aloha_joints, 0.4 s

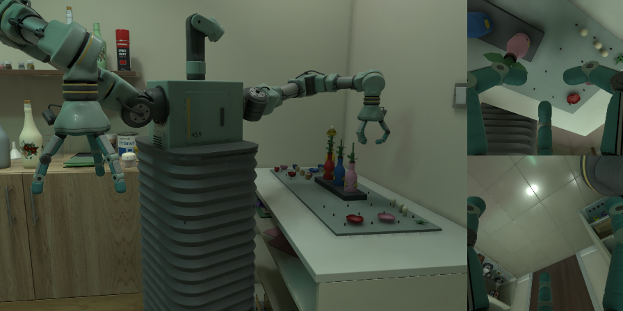R joints -17 125 11 110 -85 85 90, 388 -426 280, 0 0 -100, 0 100 0, 142, tips 0 -82 147, 71 41 147, -71 41 147. L joints 56 111 -55 97 -114 110 -12, 236 643 244, 1 0 -100, 84 55 1, 47, tips 0 31 133, 27 -16 133, -27 -16 133. Torso joints 332. Base. Camera 1077 -559 451, -81 55 -19, 56 83 1
[0.973, 1.929, -0.957, 1.701, -1.991, 1.925, -0.209, 0.33, 0.000, 0.031, 0.133, 0.027, -0.016, 0.133, -0.027, -0.016, 0.133, -0.298, 2.179, 0.192, 1.925, -1.485, 1.478, 1.564, 1.00, 0.000, -0.082, 0.147, 0.071, 0.041, 0.147, -0.071, 0.041, 0.147, 0.332, 0.000, 0.000, 0.000]

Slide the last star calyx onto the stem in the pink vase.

[0.875, 1.599, -0.749, 1.571, -2.257, 2.076, 0.141, 0.33, 0.000, 0.031, 0.133, 0.027, -0.016, 0.132, -0.027, -0.016, 0.132, -0.295, 2.179, 0.191, 1.926, -1.485, 1.479, 1.563, 1.00, 0.000, -0.082, 0.147, 0.071, 0.041, 0.147, -0.071, 0.041, 0.147, 0.332, 0.000, 0.000, 0.000]
